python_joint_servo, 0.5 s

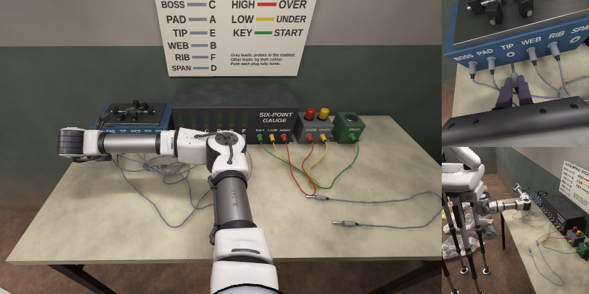R joints -16 84 -88 95 -138 92 89, 620 534 852, 64 24 -73, 35 -94 0, 13. Torso joints 557. Base. Head 20 44. Camera 248 28 1353, 68 24 -69, 34 -94 0
arm.servo_j([-0.278, 1.474, -1.538, 1.665, -2.414, 1.607, 1.550])
arm.gripper.move(0.013)
torso.move(0.557)
base.move(0.000, 0.000, 0.000)
head.move(0.342, 0.761)

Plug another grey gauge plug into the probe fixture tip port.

arm.servo_j([-0.288, 1.477, -1.525, 1.614, -2.392, 1.592, 1.521])
arm.gripper.move(0.000)
